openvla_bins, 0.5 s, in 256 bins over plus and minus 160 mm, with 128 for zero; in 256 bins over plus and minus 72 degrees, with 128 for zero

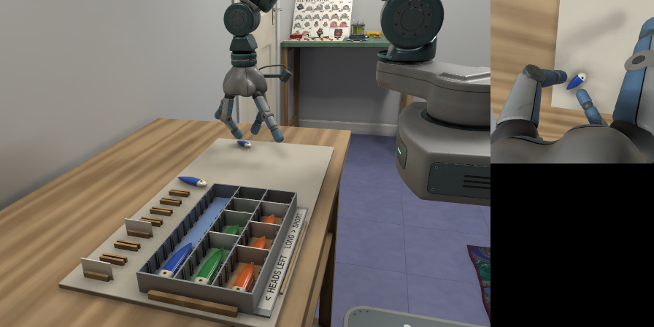R 3 -82 1008, 3 92 39, -79 26 -55, 29, tips 0 -25 157, 121 0 141, 0 23 157, -121 0 141. Base. Camera 370, -4 -92 -39

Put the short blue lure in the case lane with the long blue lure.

127 135 127 128 128 128 45 128 129 128 130 128 126 128 128 128 126 128 126 128 128 128
